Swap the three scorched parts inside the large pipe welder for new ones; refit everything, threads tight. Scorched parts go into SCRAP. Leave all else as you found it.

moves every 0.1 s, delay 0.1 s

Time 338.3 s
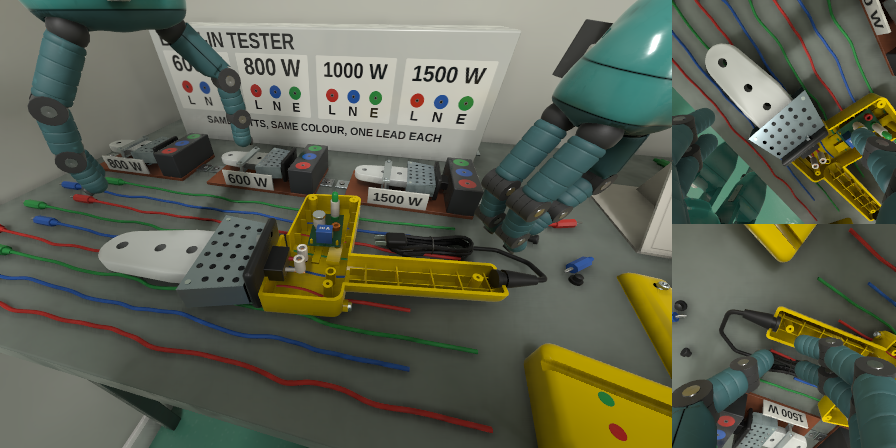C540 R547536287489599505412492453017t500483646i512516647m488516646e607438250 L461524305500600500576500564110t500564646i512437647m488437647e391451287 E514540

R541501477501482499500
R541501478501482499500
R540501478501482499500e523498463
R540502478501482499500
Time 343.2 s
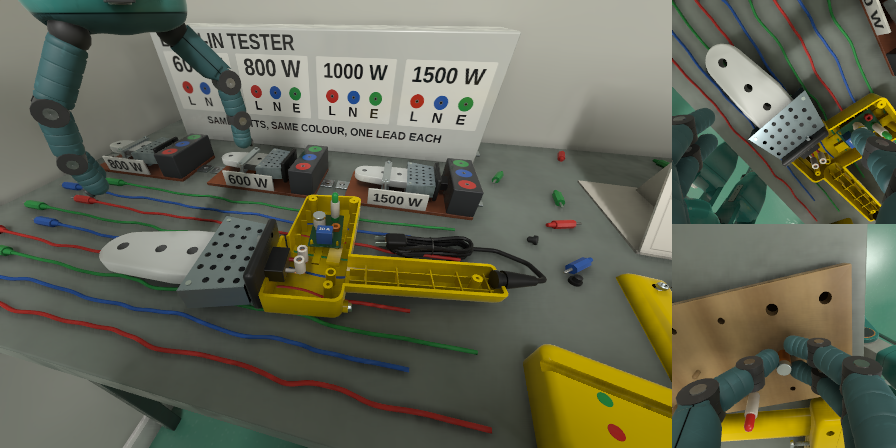C540 R605553254487599501463497407006t500486646i512507647m488512647e631445202 L462524305500600500576500564110t500564646i512437647m488437647e391451286 E514540

Rt500506498i500499499m500494499
Rt500509497i500497498m500492498
Rt500509497i500496498m500492497
Rm500491496
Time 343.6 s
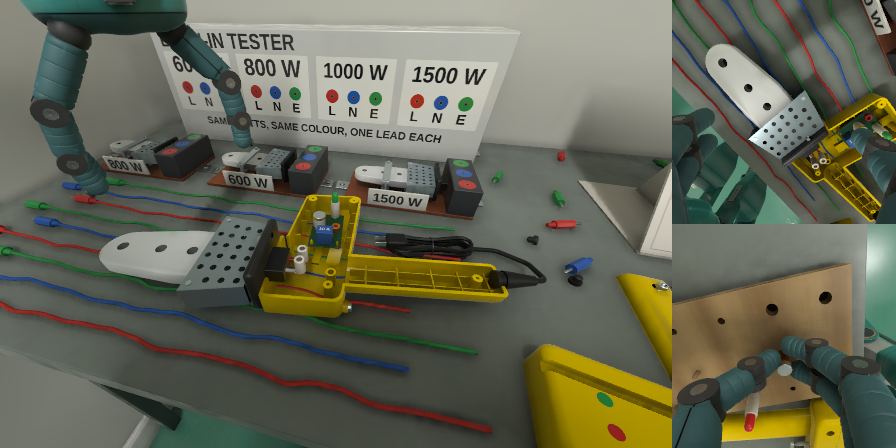C540 R605553254487599501463497407001t500490645i512504645m488511647e631445202 L462524305500600500576500564110t500564646i512437647m488437647e391451286 E514540

Rm500490496
Rt500506498
Ri500499500
hold
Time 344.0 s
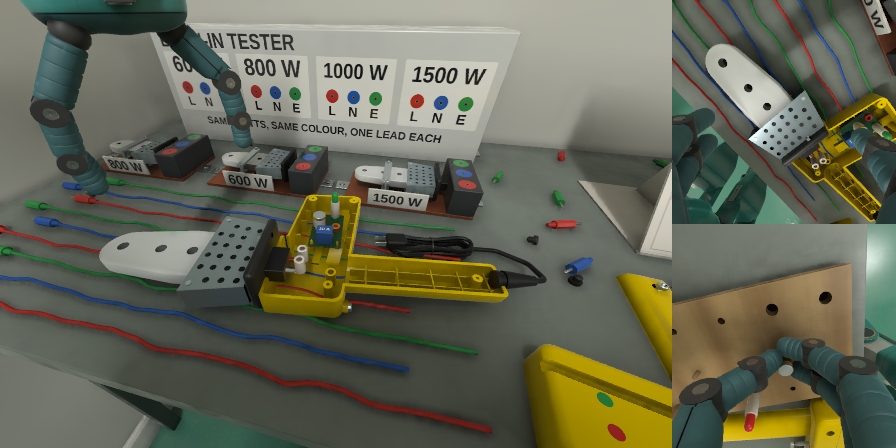C540 R605553254487599501463497407000t500490645i512503644m488511647e631445202 L462524305500600500576500564110t500564646i512437647m488437647e391451286 E514540

R500499500t500508496i500498499m500488495
R500496500
R500491501i500498499m500487495
R500487500
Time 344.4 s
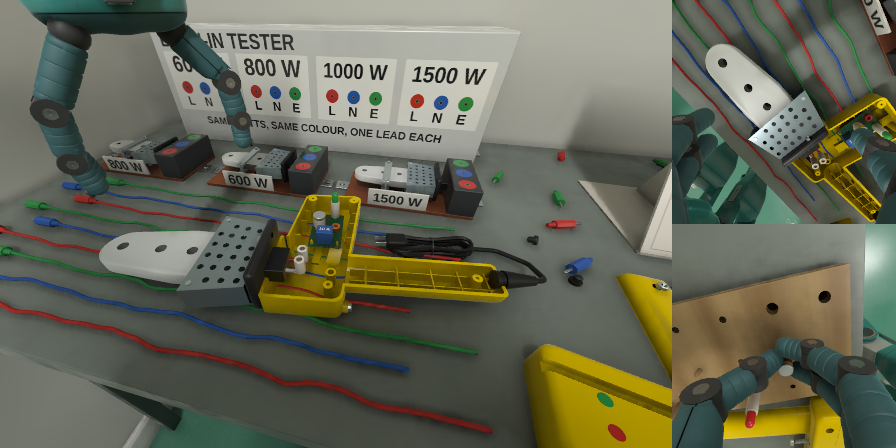C540 R605551254487599501463497407000t500491644i512501644m488511647e631444200 L462524305500600500576500564110t500564646i512437647m488437647e391451286 E514540

R499482500
R499477501
R495471503
R489466505
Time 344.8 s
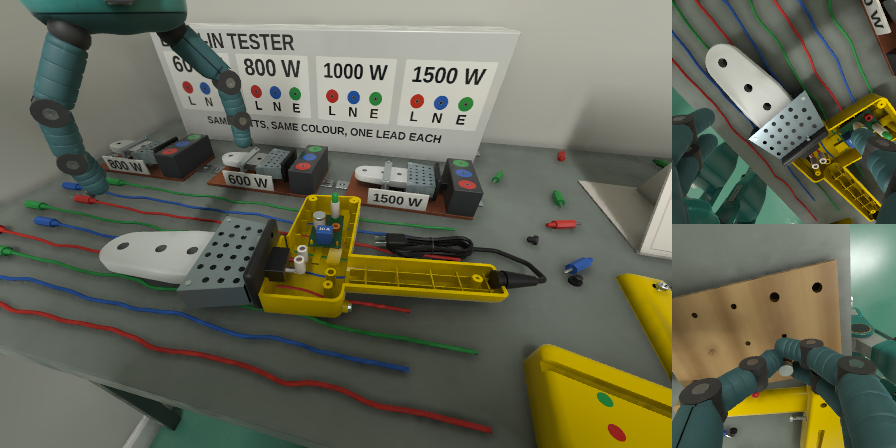C540 R603539255487599502463497407000t500490644i512501643m488511647e631442195 L462524305500600500576500564110t500564646i512437647m488437647e391451286 E514540

R483461510
R477458513
R474456515
R473455516
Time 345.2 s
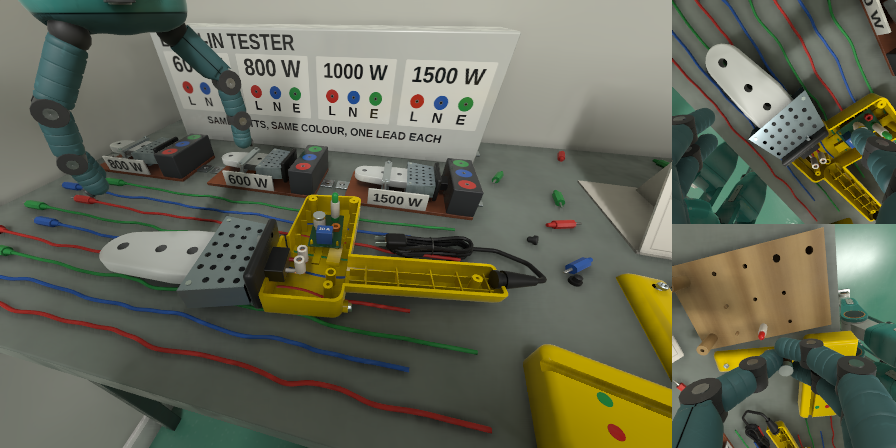C540 R595523260488599502463497407000t500490644i512501643m488511647e630439195 L462524305500600500576500564110t500564646i512437647m488437647e391451287 E514540

R473455515
R473455515
R473455515
R473455515
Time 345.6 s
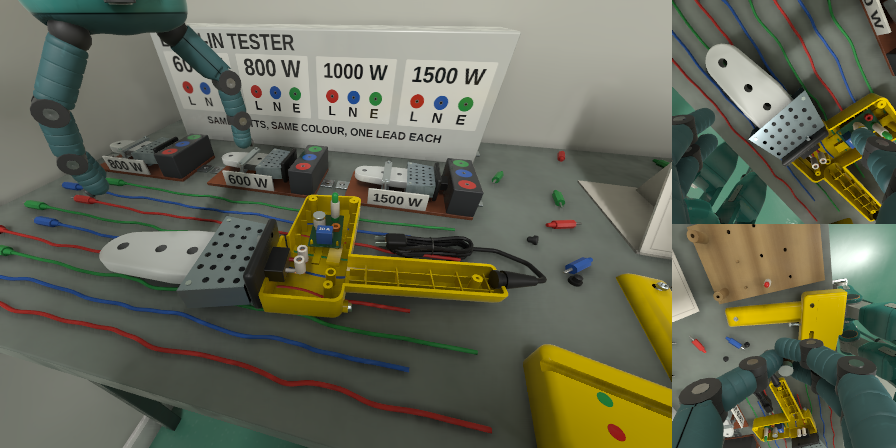C540 R583503267488599501463497407000t500490644i512501643m488511647e628433203 L462524305500600500576500564110t500564646i512437647m488437647e391451286 E514540

R470459518e489480527
R464467521e485478532
R459477524500499500500e482481538
R455488526e477483543
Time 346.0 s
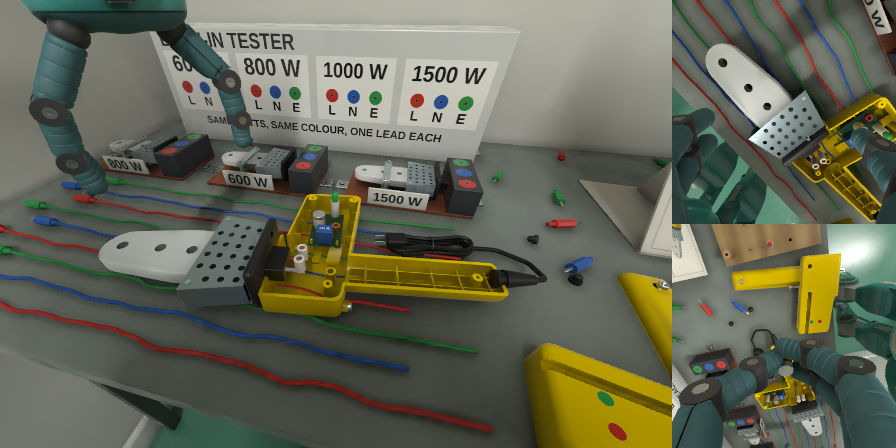C540 R565487277488599501464497407000t500490644i512501643m488511647e621424217 L462524305500600500576500564110t500564646i512437647m488437647e391451287 E514540

R453497527t500507498m500486494
R453499528
R453501528
R453503527501499501500
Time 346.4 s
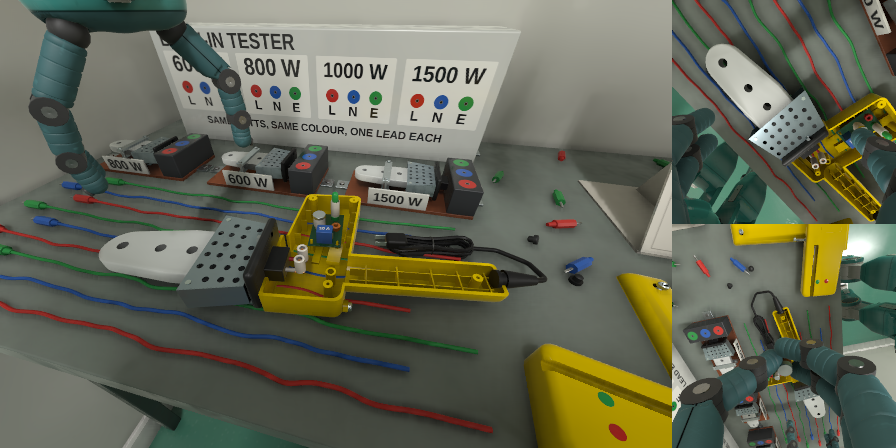C540 R547487288489599501464497407000t500490645i512501643m488511647e608419237 L462524305500600500576500564110t500564646i512437647m488437647e391451287 E514540

R455510526e465498537
R458520525
R463530522
R469539518
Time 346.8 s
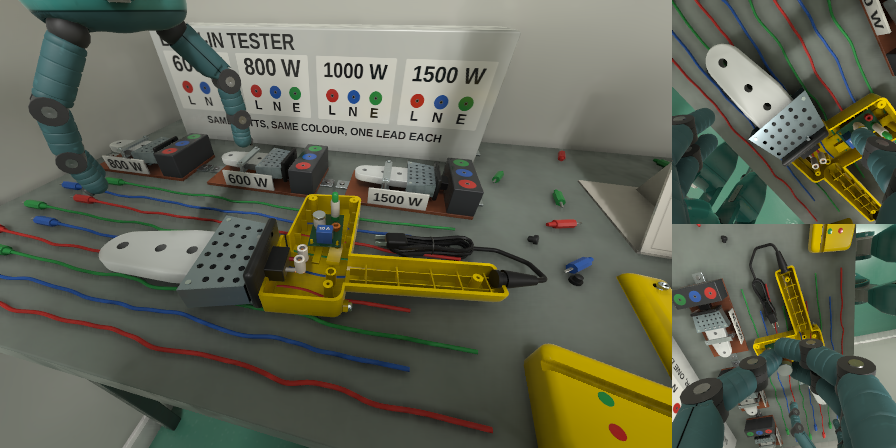C540 R526497300488599501465497407000t500490645i512501643m488511647e592421253 L462524305500600500576500564110t500564646i512437647m488437647e391451287 E514540

R473544516
R474545516
R473545516
R473545516
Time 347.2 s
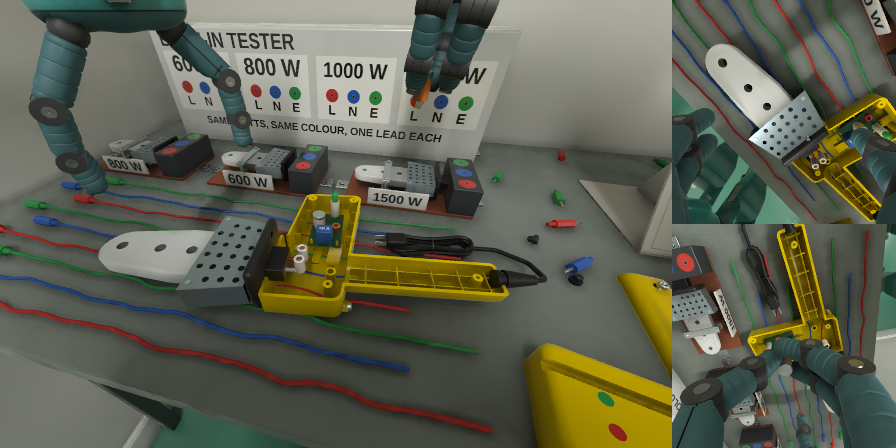C540 R514517306488599501465497407000t500490645i512501643m488511647e580432265 L462524305500600500576500564110t500564646i512437647m488437647e391451287 E514540

R474545515
R474544515
R477539514
R482531511
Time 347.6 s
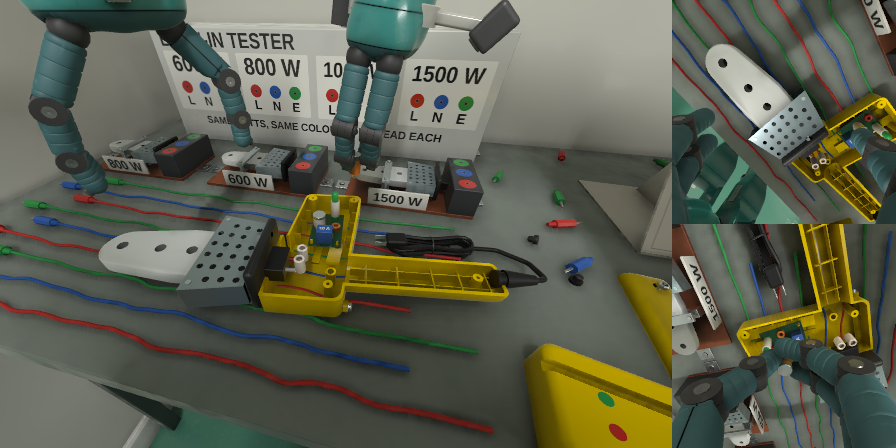C540 R503536313488599501465497407000t500490645i512501643m488511647e567445273 L462524305500600500576500564110t500564646i512437647m488437647e391451287 E514540

R488520507
hold
hold
hold
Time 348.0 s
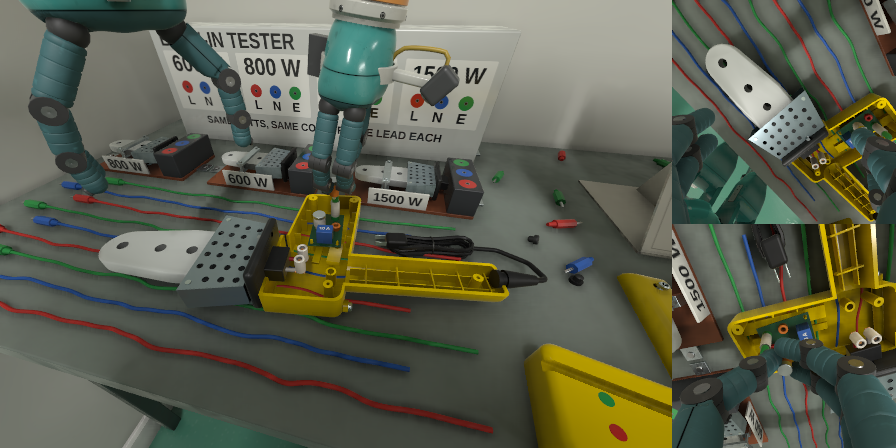C540 R501539314488599502465498407000t500490645i512501643m488511647e564449274 L462523305500600500576500564110t500564646i512437647m488437647e391451286 E514540

hold
R501504500499500499500
R501508500499499498500
R501510499499500498500e493503501
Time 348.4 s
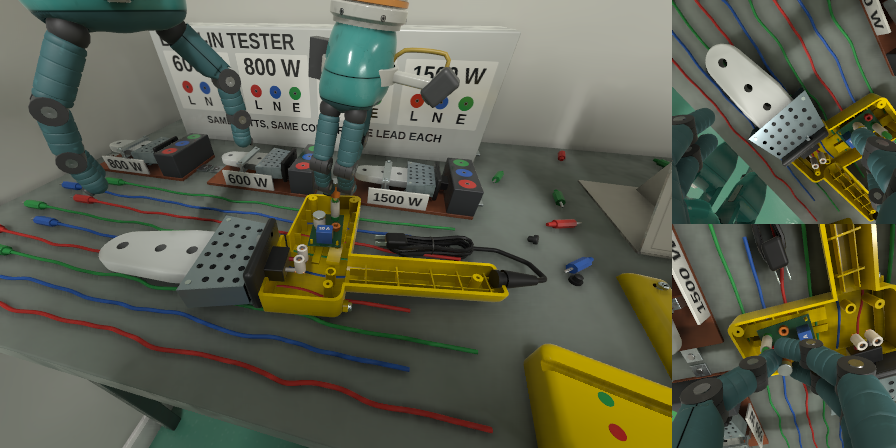C540 R501541314489599501465497406000t500490645i512501643m488511647e563451274 L462524305500600500576500564110t500564646i512437647m488437647e391451287 E514540

R501510499e494503501
R500509500e497505501
R501510500
hold
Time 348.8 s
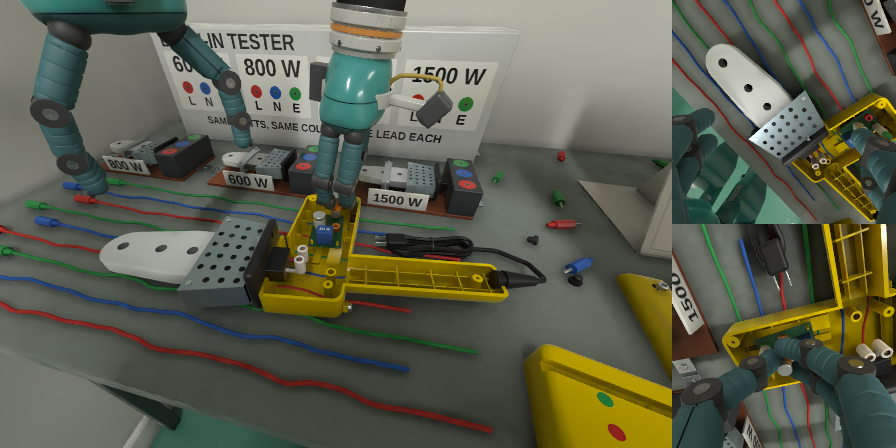C540 R502546314490600501465497407000t500490645i512501643m488511647e561453275 L462524305500600500576500564110t500564646i512437647m488437647e391451287 E514540

R500501500
hold
hold
R500504500499500499500t500509496i500498499m500485493
R499507500t500512494i500496498m500483492
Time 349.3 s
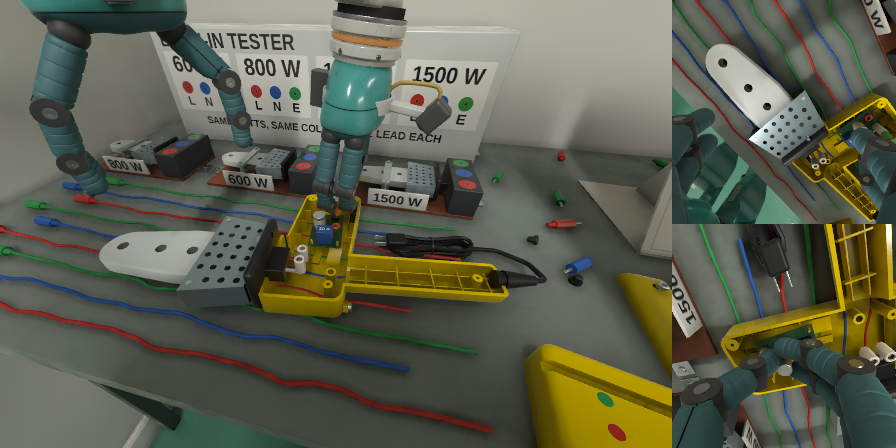C540 R502546314490600501465497407000t500490645i512501643m488511647e561453275 L462524305500600500576500564110t500564646i512437647m488437647e391451287 E514540

R499508500t500513494i500495498
R499507500m500482491
R500505500
R500503500
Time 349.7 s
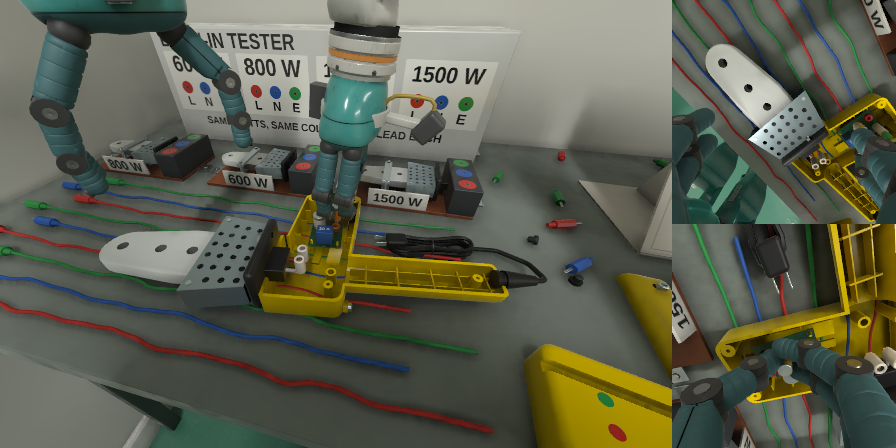C540 R502549313491600500465497407000t500490645i512499643m488510647e560455275 L462524305500600500576500564110t500564646i512437647m488437647e391451286 E514540

R500502500
R500502500
R500502500
R500502500
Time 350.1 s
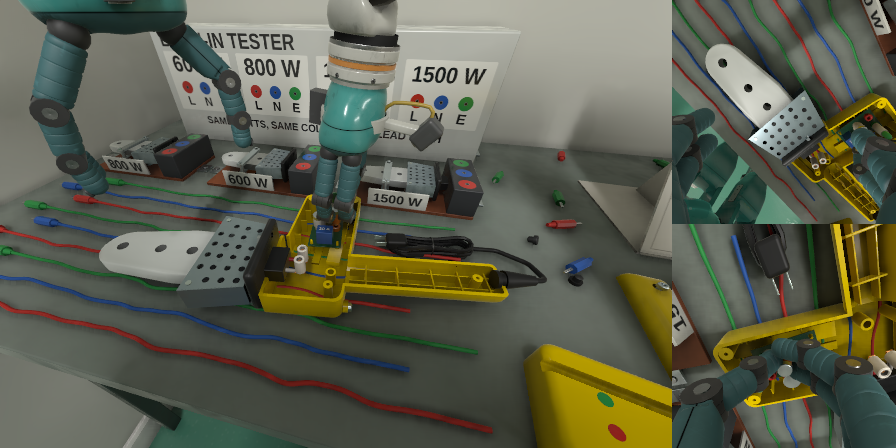C540 R502550313491600500464497407000t500490645i512499643m488510647e560456275 L462524305500600500576500564110t500564646i512437647m488437647e391451286 E514540

hold
hold
R500502500
R500503500
R500504500
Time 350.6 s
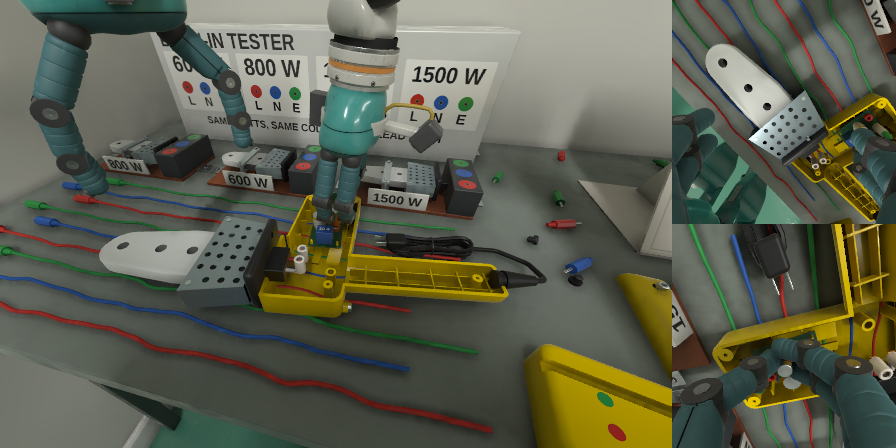C540 R502550314491600500464497407000t500490645i512499643m488510646e560456275 L462524305500600500576500564110t500564646i512437647m488437647e391451287 E514540

hold
hold
R500505499t500509496i500498499m500486494
R500506499t500503499i500499500m500495499
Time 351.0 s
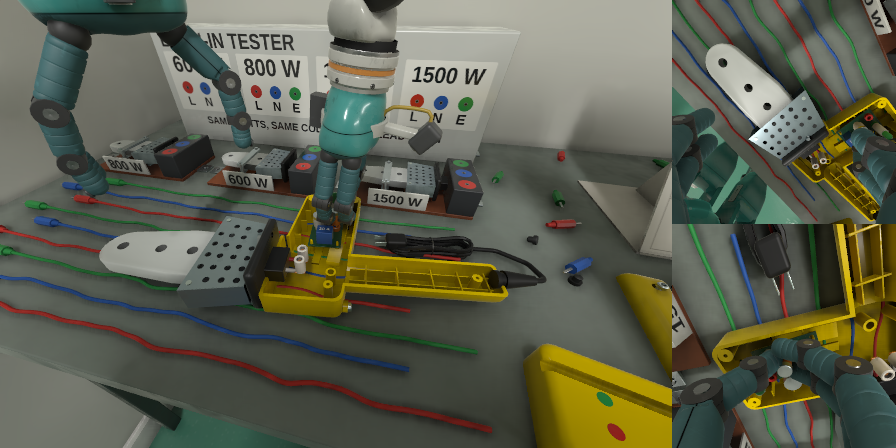C540 R501551314491600500464497407000t500490645i512499643m488510646e560457275 L462524305500600500576500564110t500564646i512437647m488437647e391451287 E514540

R500505499499499499500t500499500i500501500m500501500
Rt500498500i500502500m500502500
Rt500497500i500504500m500504500
Ri500504500
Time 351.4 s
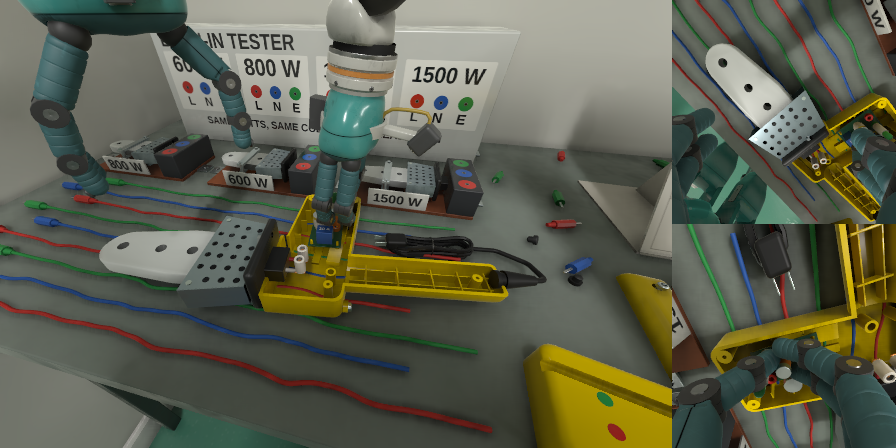C540 R501551314491600499465496406001t500487645i512500643m488510646e559457275 L462524305500600500576500564110t500564646i512437647m488437647e391451287 E514540

Rt500498499m500505501
Rm500506501
Rm500507502
Rm500508503
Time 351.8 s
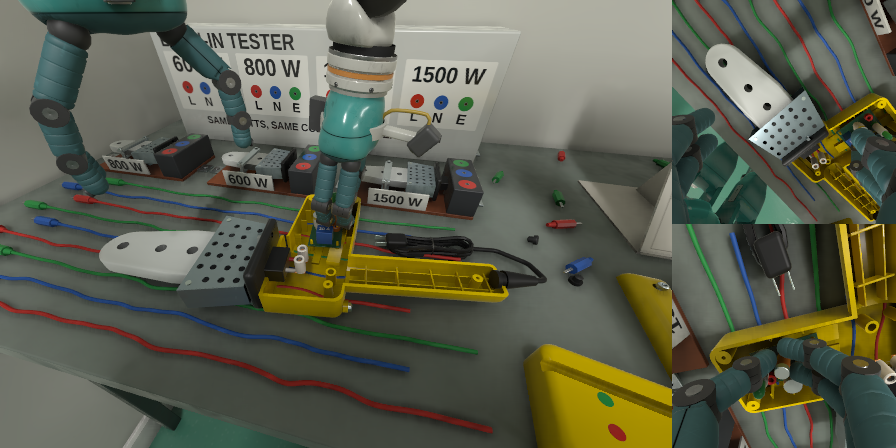C540 R501552314491600499465496406005t500485645i512503643m488511644e559457275 L462524305500600500576500564110t500564646i512437647m488437647e391451287 E514540

R500502499500500500500t500501500m500508503
Rm500509503
Rm500510503
Rm500510504
R500500498m500511504
R500496498
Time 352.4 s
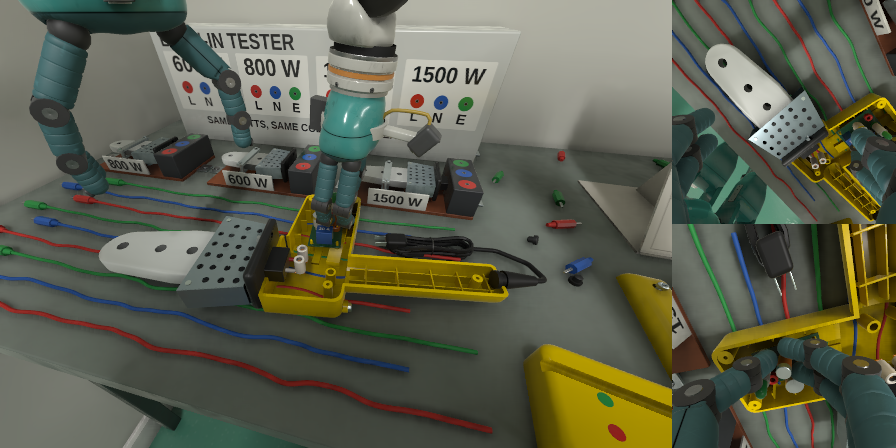C540 R502552314491600500465497406005t500486645i512503643m488512645e559457275 L462524305500600500576500564110t500564646i512437647m488437647e391451286 E514540

R499492498m500510503
R499489499t500500501
R498490499m500502500
R497494497500500501500m500493498
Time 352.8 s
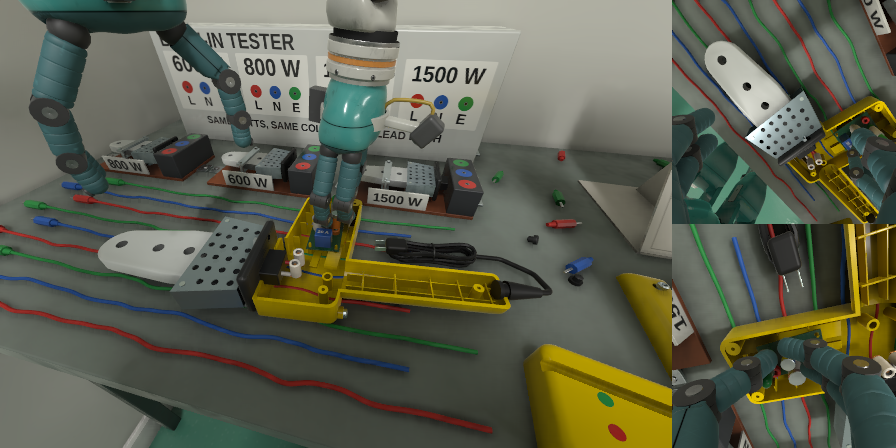C540 R501548313491600500465497406010t500486645i512503643m488522649e560454275 L462524305500600500576500564110t500564646i512437647m488437647e391451286 E514540

R496497495501501502500i500505501m500492498
R495497494501501503500t500499500i500506502
R496499495
R498502498i500504502m500498500
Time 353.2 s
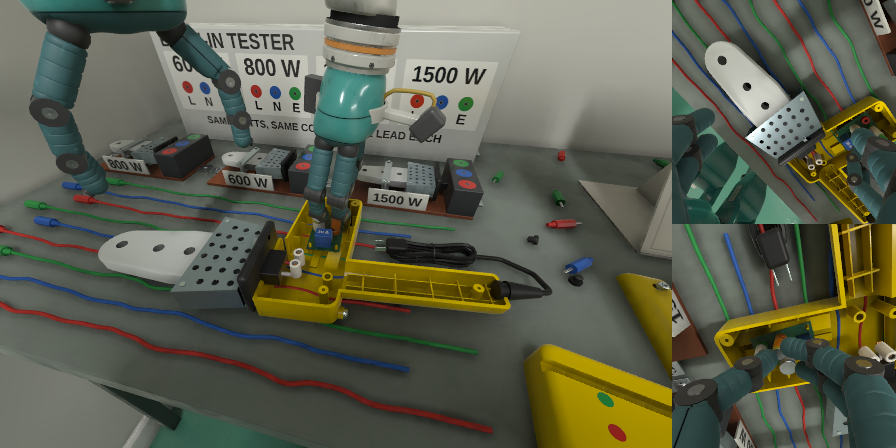C540 R499546311488599501464496407009t500485646i512508644m488515647e561453275 L462524305500600500576500564110t500564646i512437647m488437647e391451286 E514540

R499504499i500504502
R500504499i500504502
R501504498i500503501
R501505497
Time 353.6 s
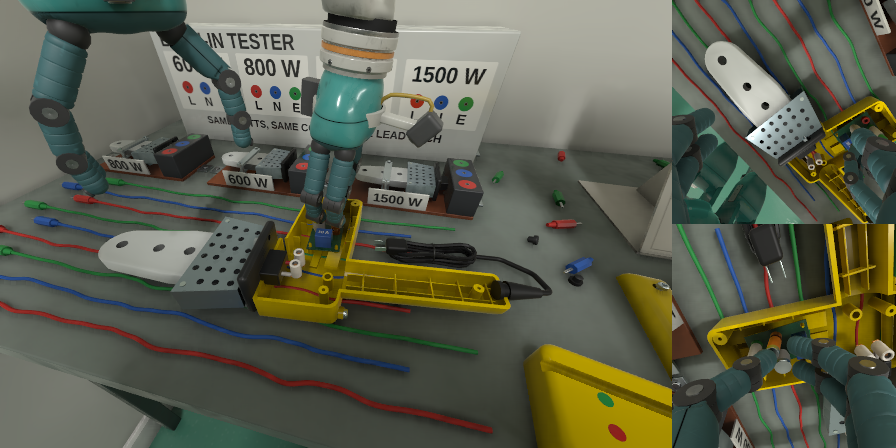C540 R499547311488599501464497407011t500485645i512512646m488514647e561453275 L462524305500600500576500564110t500564646i512437647m488437647e391451286 E514540

R501507497
R501509496
R501509496
Rt500498501
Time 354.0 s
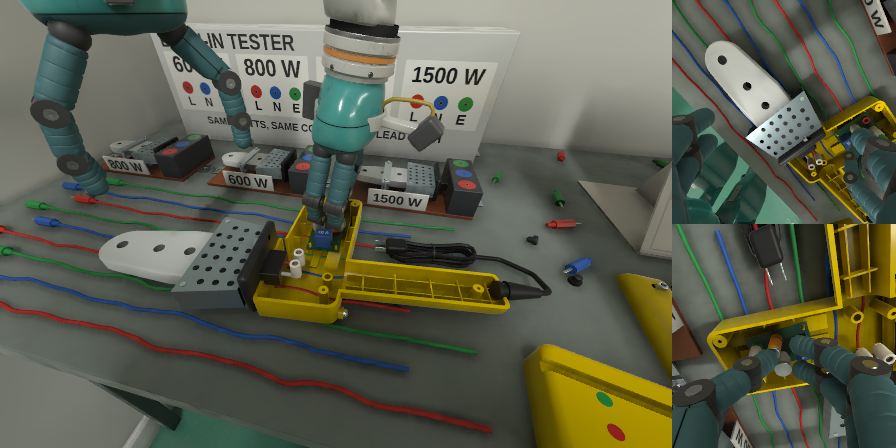C540 R500548311488599502464497407010t500486644i512513646m488514647e561454275 L462524305500600500576500564110t500564646i512437647m488437647e391451287 E514540

hold
Rt500497502
hold
R500506497
R499506497
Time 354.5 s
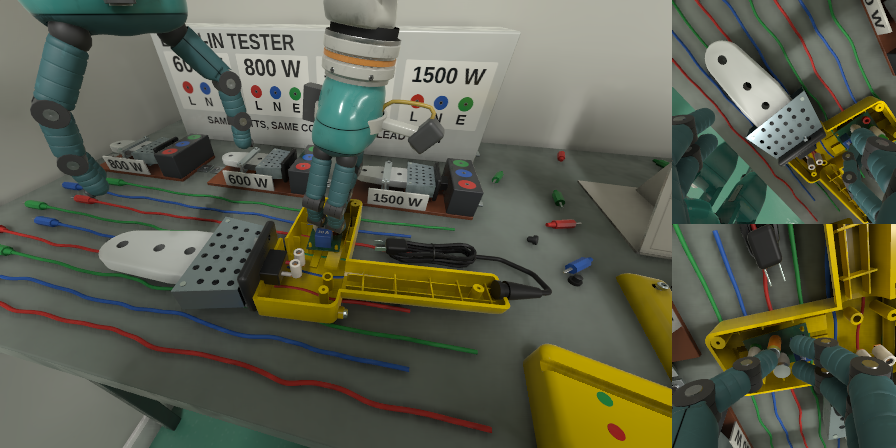C540 R499548310488599502464497407011t500486645i512513646m488514647e561453275 L462524305500600500576500564110t500564646i512437647m488437647e391451287 E514540

Rt500497503
R498507498
R498507498
R499507497t500496502
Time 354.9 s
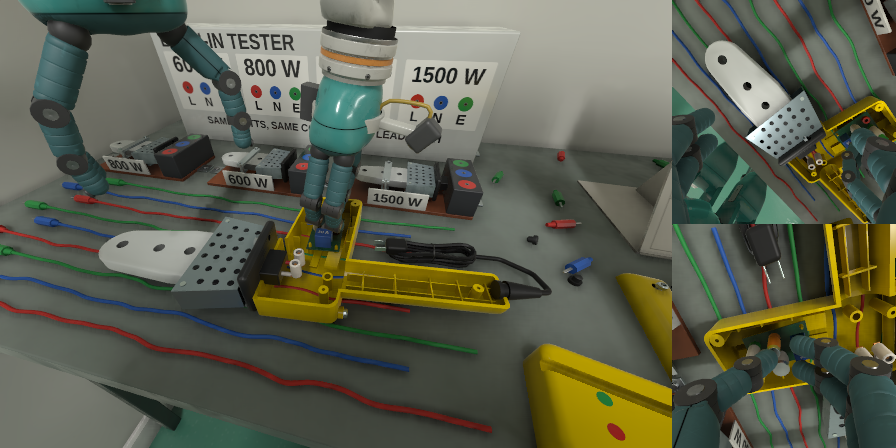C540 R499548311488599502464497407010t500486645i512513646m488514647e561453275 L462524305500600500576500564110t500564646i512437647m488437647e391451287 E514540

Rt500495502
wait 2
R500509498
R500510498t500495502
R501512497
R501513496
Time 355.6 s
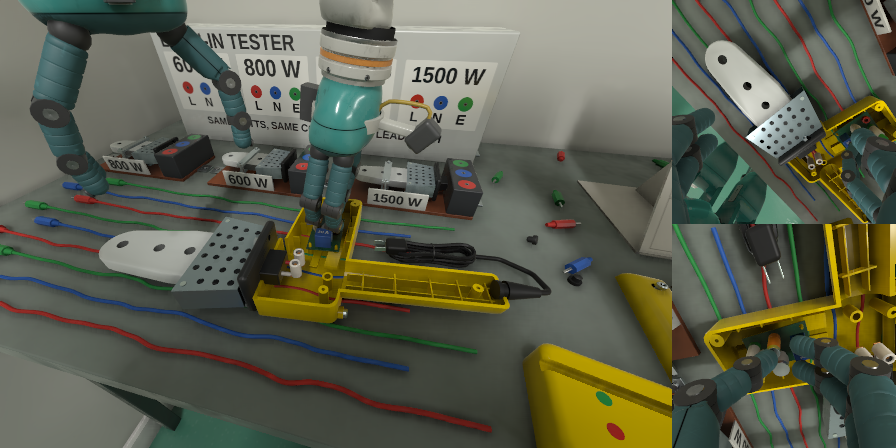C540 R499548311488599502464498407010t500486645i512513646m488514647e561453275 L462524305500600500576500564110t500564646i512437647m488437647e391451287 E514540

R501514496
R502516496t500493503
hold
hold
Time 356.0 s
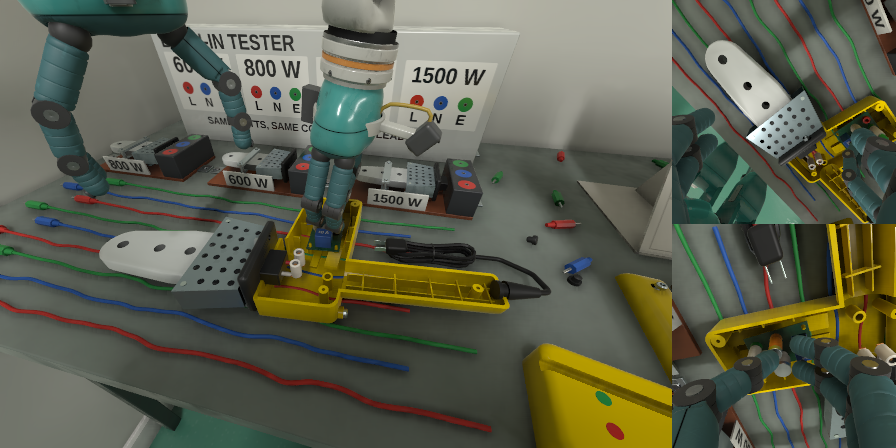C540 R499549311488599503464499407009t500488643i512513646m488514647e561454275 L462524305500600500576500564110t500564646i512437647m488437647e391451287 E514540

R501515495t500491505
R500515496t500490505
hold
Rt500489506
Rt500488506
Rt500487506
hold
Rt500486506
R500515497
hold
Rt500486505
R500516497t500485505
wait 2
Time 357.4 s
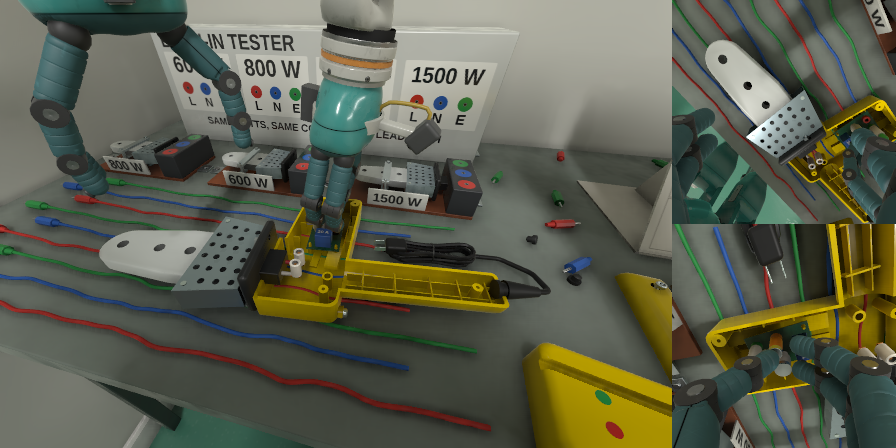C540 R499548311488599503464498407009t500487644i512513646m488514647e561454275 L462524305500600500576500564110t500564646i512437647m488437647e391451287 E514540

hold
R500516498
Rt500485505
R500515497
R500515496
R501515497
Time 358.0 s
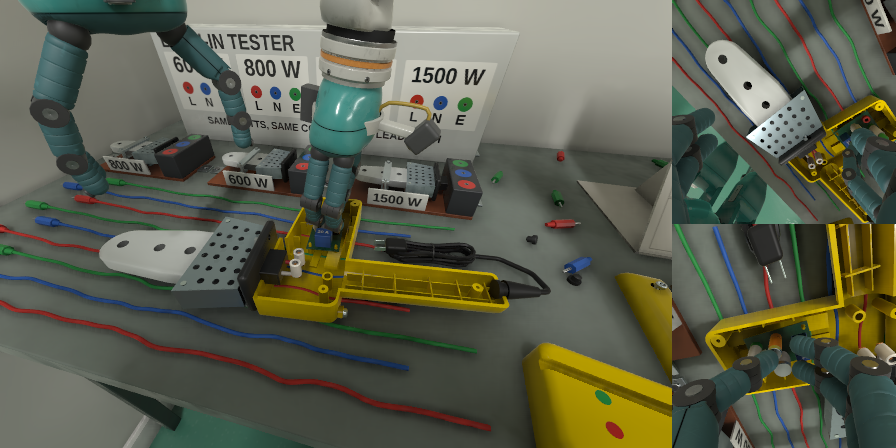C540 R499548311488599503464498407010t500486644i512513646m488514647e561454275 L462524305500600500576500564110t500564646i512437647m488437647e391451287 E514540

hold
R501516499
hold
R501515497t500485506
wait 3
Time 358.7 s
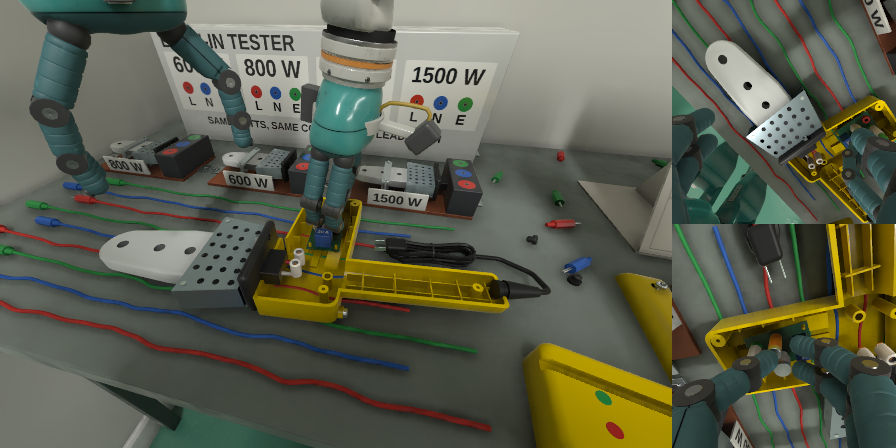C540 R499548311488599503464498407010t500486644i512513646m488514647e561454275 L462524305500600500576500564110t500564646i512437647m488437647e391451287 E514540

R500511497
R500507497
R500504498
R500500500t500488504
R501498502t500490503
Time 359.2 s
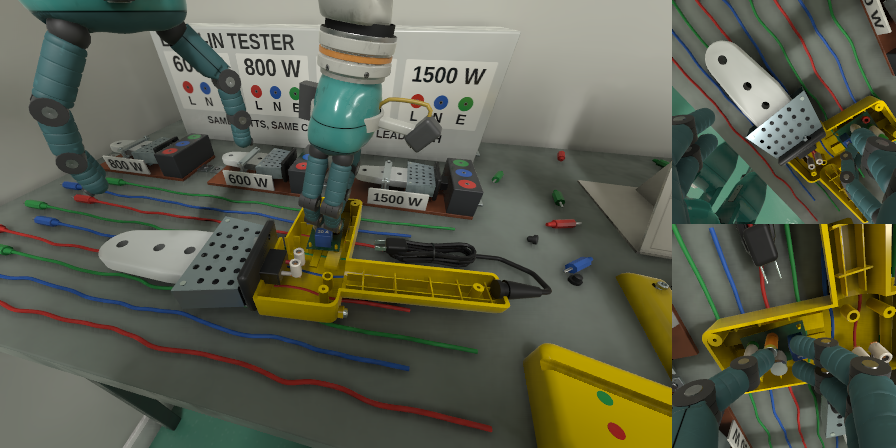C540 R499547310489599501464497407017t500480648i512513646m488514647e561453275 L462524305500600500576500564110t500564646i512437647m488437647e391451287 E514540

R502497504t500494501
R504499505t500499500
R505502505t500503499
R505504505t500506498
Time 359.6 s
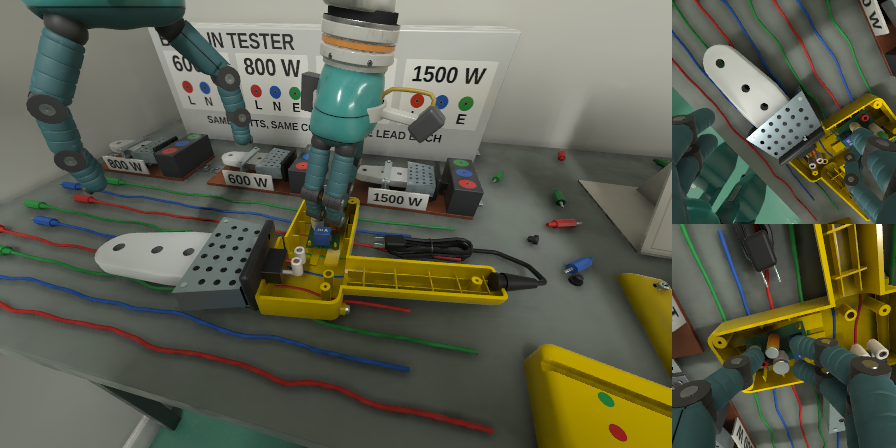C540 R500546311488599501464497407022t500475649i512513646m488514647e562453275 L462523305500600500576500564110t500564646i512437647m488437647e391450286 E514540

R505504506t500509497i500501500
R504503504
Rt500505498
hold
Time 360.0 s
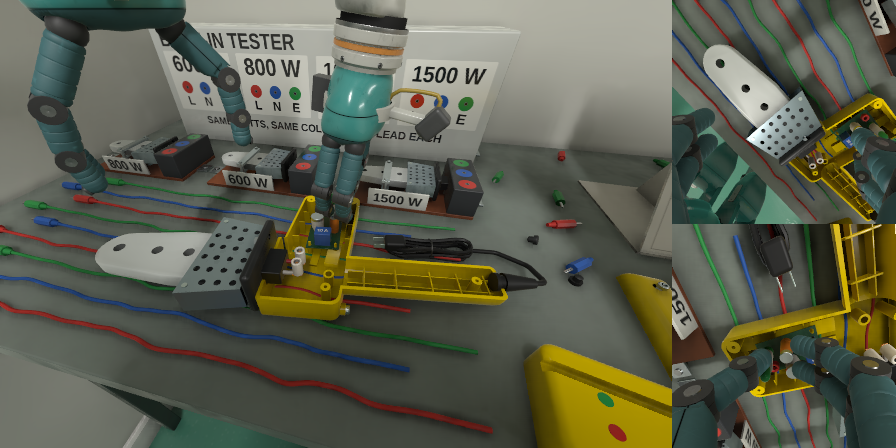C540 R502547313488599501464496407014t500483646i512514646m488514647e562454275 L462523305500600500576500564110t500564646i512437647m488437647e391451286 E514540

hold
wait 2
R499503499
hold
hold
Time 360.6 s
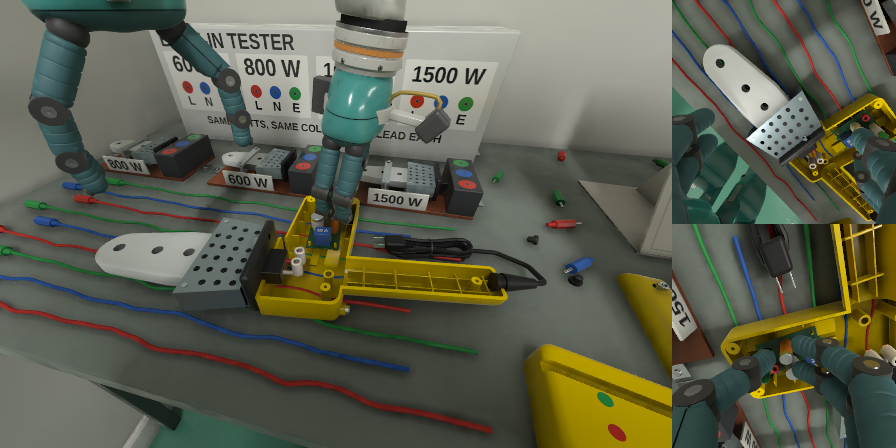C540 R502548313488599500464496407012t500484646i512514647m488514647e562454275 L462524305500600500576500564110t500564646i512437647m488437647e391451286 E514540

hold
R499503499500500501500
R498505498
R499506498
R500506499
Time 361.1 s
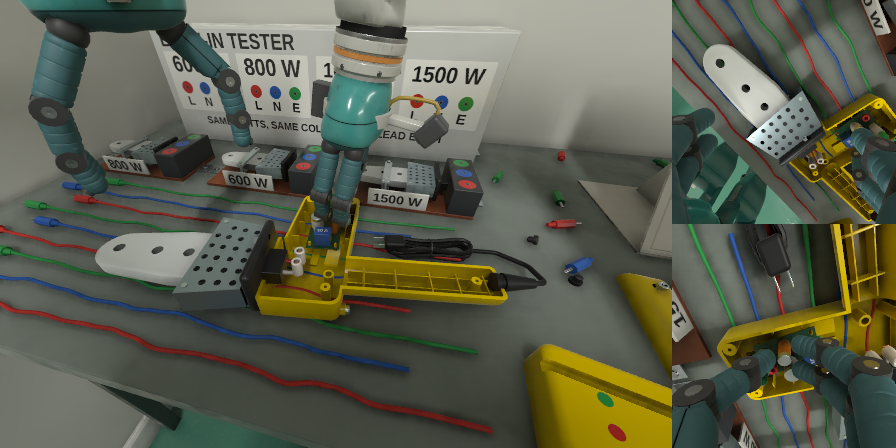C540 R501549313488599501464496407012t500484646i512514647m488514647e562455275 L462524305500600500576500564110t500564646i512437647m488437647e391451286 E514540

R500507500
R500506500
R500504500
Rm500501500
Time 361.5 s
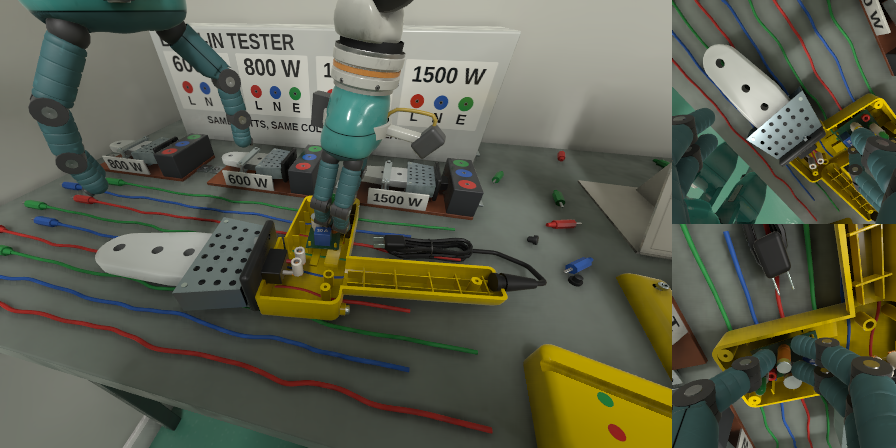C540 R501551313487599501464496407012t500484646i512514647m488513646e562457275 L462524305500600500576500564110t500564646i512437647m488437647e391451286 E514540

hold
hold
R500502499t500505500i500495500m500497501
hold
Rt500505500i500495500m500497501
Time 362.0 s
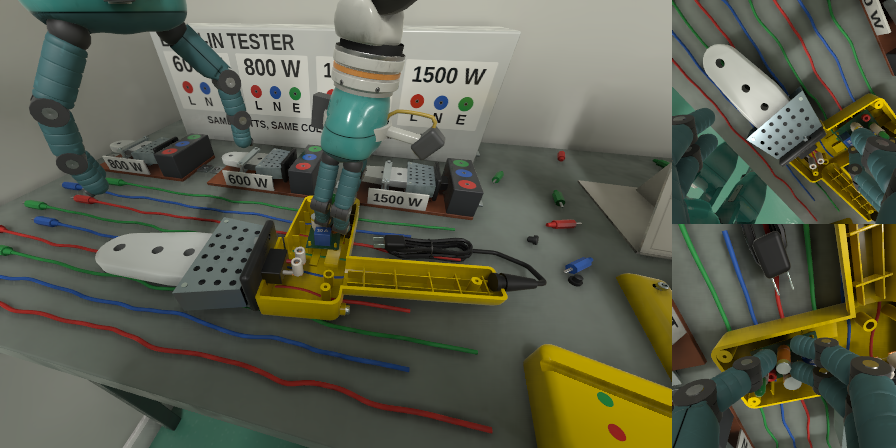C540 R501551313487599501464496407006t500487646i512510647m488511647e562457275 L462524305500600500576500564110t500564646i512437647m488437647e391451287 E514540

R500502500t500500499i500495500m500502500
Rt500500499i500495500
Rt500503499i500499500m500498500
Rt500506498i500498498m500496499
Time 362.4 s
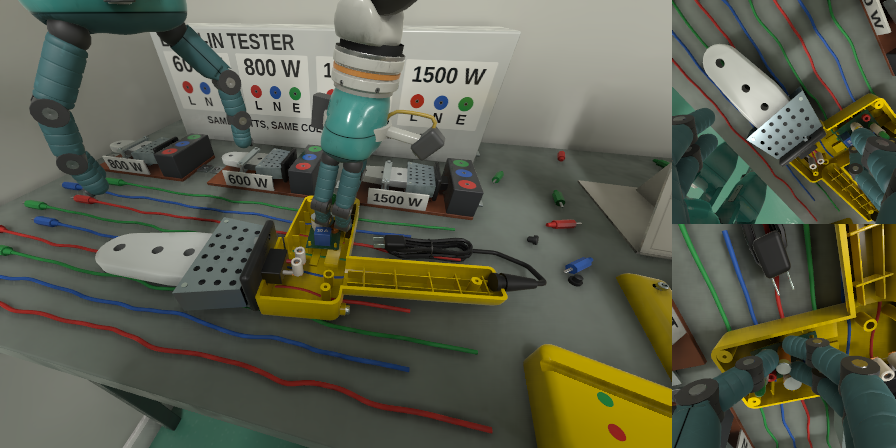C540 R501551313487599501464496407005t500487645i512506647m488511646e562457275 L462524305500600500576500564110t500564646i512437647m488437647e391451287 E514540

Rt500509497i500497497m500493498
Rt500510496i500496497m500492497
Ri500497499
Rt500508497
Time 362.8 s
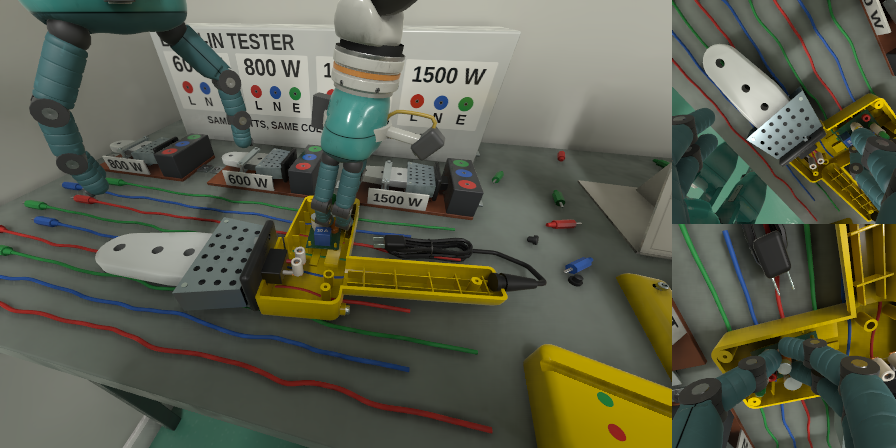C540 R501551313487599501464496407000t500490645i512503644m488511646e562457275 L462524305500600500576500564110t500564646i512437647m488437647e391451286 E514540

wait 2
R500501500
R500499500
hold
R500498500t500504498i500502501m500493498
Rt500502499i500504501m500494498
hold
